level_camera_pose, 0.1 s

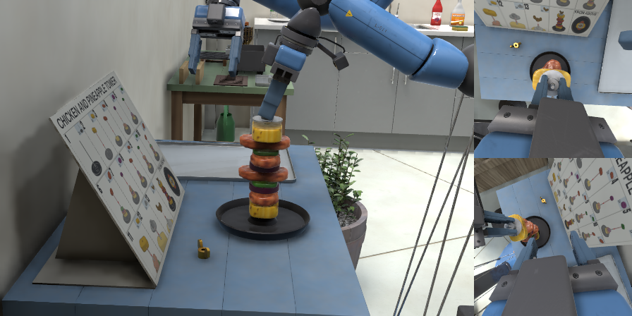R -41 184 1187, -10 84 -53, -98 0 19, 69. L 66 246 1102, -34 94 4, 12 0 99, 23. Base. Camera 474, 1 30 96, 100 -3 0
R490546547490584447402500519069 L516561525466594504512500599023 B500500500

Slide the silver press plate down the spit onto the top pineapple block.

L517563526466594504512500599015
